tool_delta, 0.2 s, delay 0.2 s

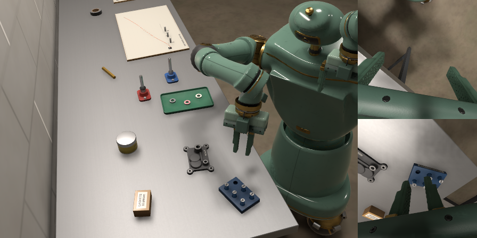R 122 752 713, -10 97 -21, 92 1 -40, 24. L 408 653 809, 0 100 0, 77 0 -64, 110. Camera 868, -5 66 75, 100 8 0

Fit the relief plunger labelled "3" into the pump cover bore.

R456521545499497498500 L500500500500500500500
